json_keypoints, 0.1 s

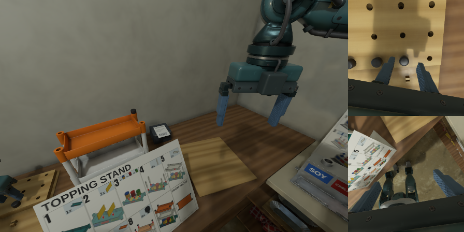R 383 -163 1264, 0 0 -100, 0 -100 0, 110. L 403 621 898, 16 3 -99, 18 -98 0, 46. Base. Camera 119 1 1431, 86 1 -51, 1 -100 0
{"right": {"points": [383.0, -162.6, 1384.0, 383.0, -97.5, 1264.0, 383.0, -227.5, 1263.9]}, "left": {"points": [383.0, 618.0, 1015.9, 408.3, 588.9, 897.6, 396.7, 654.1, 897.6]}, "base": [0.0, 0.0, 0.000]}

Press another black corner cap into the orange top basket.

{"right": {"points": [382.9, -162.7, 1384.0, 382.8, -97.6, 1264.1, 382.8, -227.6, 1264.0]}, "left": {"points": [380.8, 619.7, 992.9, 406.3, 590.9, 874.5, 394.7, 656.0, 874.6]}}
